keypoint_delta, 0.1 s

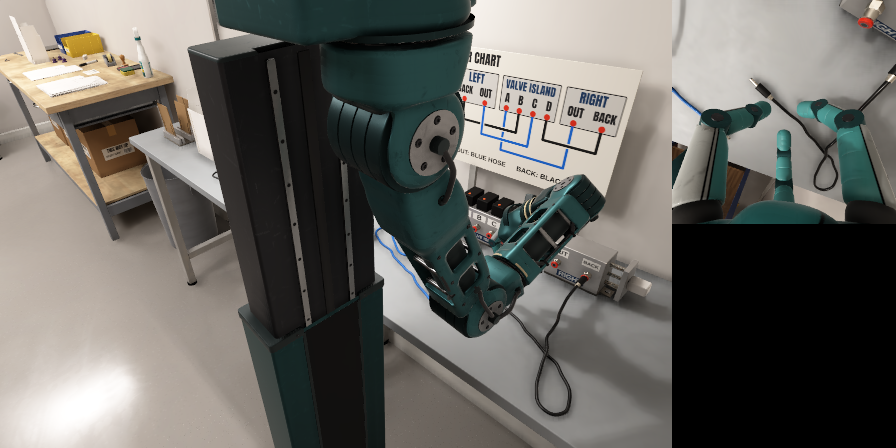R 327 625 730, -1 99 13, 59 11 -80, 35, tips 0 -26 153, 22 13 153, -22 13 153. Base. Camera 1575, -4 55 83, 100 7 0

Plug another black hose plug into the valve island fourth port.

R480520505488501488499500510t500500500i500501500m500501500 B500500500
